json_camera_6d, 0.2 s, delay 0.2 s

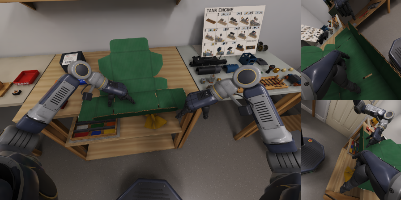R 172 70 520, 0 64 76, -100 -2 1, 72, tips 15 -13 123, 16 105 124, 6 43 75, -10 40 66, -21 39 60. L -140 19 610, 1 63 78, -99 13 -9, 72, tips 12 13 122, 15 -105 124, 7 -44 74, -10 -40 66, -21 -39 59. Base. Camera 1312, 0 -64 -77
{"right": {"position": [0.172, 0.070, 0.520], "rotation": [-0.022, 0.765, -0.644, -1.000, -0.020, 0.010], "gripper": 0.072, "thumb": [0.015, -0.013, 0.123], "index": [0.016, 0.105, 0.124], "middle": [0.006, 0.043, 0.075], "ring": [-0.010, 0.040, 0.066], "little": [-0.021, 0.039, 0.060]}, "left": {"position": [-0.140, 0.019, 0.610], "rotation": [0.159, 0.764, -0.625, -0.987, 0.131, -0.091], "gripper": 0.072, "thumb": [0.012, 0.013, 0.122], "index": [0.015, -0.105, 0.124], "middle": [0.007, -0.044, 0.074], "ring": [-0.010, -0.040, 0.066], "little": [-0.021, -0.039, 0.059]}, "base": [0.000, 0.000, 0.000]}

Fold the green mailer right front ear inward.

{"right": {"position": [0.161, 0.044, 0.560], "rotation": [-0.104, 0.760, -0.641, -0.995, -0.081, 0.065], "gripper": 0.072, "thumb": [0.015, -0.013, 0.123], "index": [0.016, 0.105, 0.124], "middle": [0.006, 0.043, 0.075], "ring": [-0.010, 0.040, 0.066], "little": [-0.021, 0.039, 0.060]}, "left": {"position": [-0.143, 0.020, 0.623], "rotation": [0.153, 0.757, -0.635, -0.988, 0.115, -0.101], "gripper": 0.057, "thumb": [0.018, 0.009, 0.122], "index": [0.019, -0.091, 0.128], "middle": [0.007, -0.044, 0.074], "ring": [-0.010, -0.040, 0.065], "little": [-0.021, -0.039, 0.059]}, "base": [0.000, 0.000, 0.000]}
